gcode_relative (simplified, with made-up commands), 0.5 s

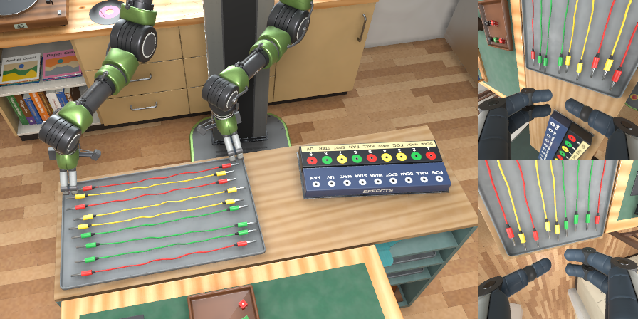R 558 -542 161, 29 -14 -95, 96 9 28, 17, tips 0 -18 129, 12 16 130, -12 16 130. L 511 -80 164, 46 17 -87, -88 -8 -47, 17, tips 0 18 130, 12 -16 130, -12 -16 130. Base. Camera 1319 -158 1269, -58 6 -81, 11 99 0

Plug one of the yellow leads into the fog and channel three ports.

T1 G91 G1 X0.2 Y0.3 Z-45.3
T2 G91 G1 X-0.4 Y-0.6 Z-46.0 A0.0 B0.0 C0.0 S17.6
